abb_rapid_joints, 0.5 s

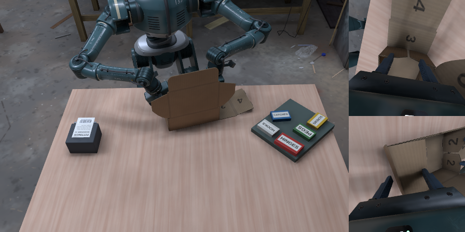R joints 69 41 -76 102 87 -74 58, 454 -93 860, 0 39 -92, 1 92 39, 79. L joints 73 34 -76 101 77 -97 -25, 451 121 869, 0 0 -100, 100 -1 0, 67. Torso joints 345. Base. Camera 1498 -275 1896, -68 13 -72, 26 96 -6
T_ROB_R: MoveAbsJ [69.3,41.4,-75.7,102.1,87.5,-74.0,57.7], vmax, fine, tool0;
T_ROB_R: g_MoveTo 79.2;
T_ROB_L: MoveAbsJ [72.9,33.7,-76.1,101.3,76.9,-96.5,-25.4], vmax, fine, tool0;
T_ROB_L: g_MoveTo 67.0;
Set_torso [344.7];
Set_base [0.0,0.0,0.0];

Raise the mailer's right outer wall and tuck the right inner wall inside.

T_ROB_R: MoveAbsJ [75.3,31.5,-86.2,100.6,73.9,-83.4,69.7], vmax, fine, tool0;
T_ROB_R: g_MoveTo 57.4;
T_ROB_L: MoveAbsJ [72.4,33.6,-76.5,100.7,76.4,-96.1,-25.7], vmax, fine, tool0;
T_ROB_L: g_MoveTo 67.2;
Set_torso [343.8];
